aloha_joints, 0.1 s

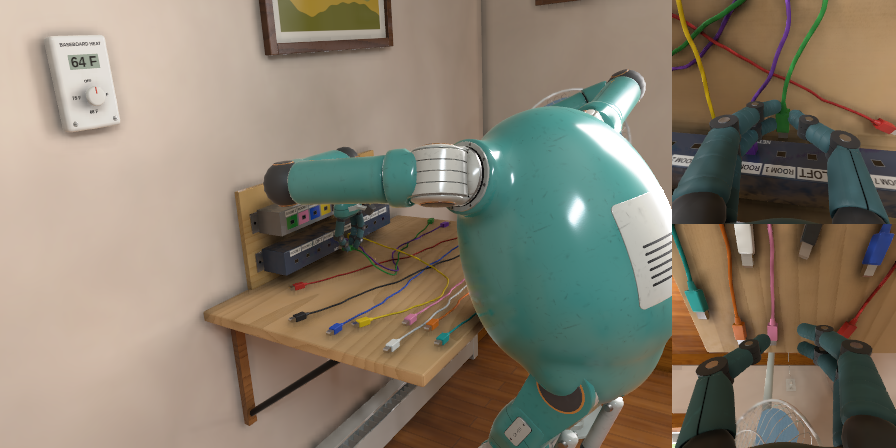R joints 87 107 -83 127 86 -68 23, 374 -412 68, 7 -10 -99, 94 35 3, 29, tips 0 -24 146, 12 23 147, -12 23 146. L joints 95 51 -70 98 81 -82 -8, 529 94 73, 13 -7 -99, -23 97 -10, 8, tips 0 13 145, 12 -11 146, -12 -14 147. Torso joints 432. Base. Camera -639 984 553, 78 -57 -27, -61 -79 -9
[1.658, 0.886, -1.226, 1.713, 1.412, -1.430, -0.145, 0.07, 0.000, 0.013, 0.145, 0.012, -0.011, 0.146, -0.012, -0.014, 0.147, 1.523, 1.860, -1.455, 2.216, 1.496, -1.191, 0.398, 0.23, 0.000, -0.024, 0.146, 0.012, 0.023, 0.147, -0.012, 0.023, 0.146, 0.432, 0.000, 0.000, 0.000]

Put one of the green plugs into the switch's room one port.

[1.660, 0.868, -1.219, 1.629, 1.415, -1.419, -0.216, 0.00, 0.000, -0.003, 0.138, 0.012, 0.000, 0.141, -0.012, -0.001, 0.142, 1.497, 1.907, -1.464, 2.203, 1.504, -1.175, 0.413, 0.23, 0.000, -0.024, 0.146, 0.012, 0.023, 0.146, -0.012, 0.023, 0.146, 0.432, 0.000, 0.000, 0.000]
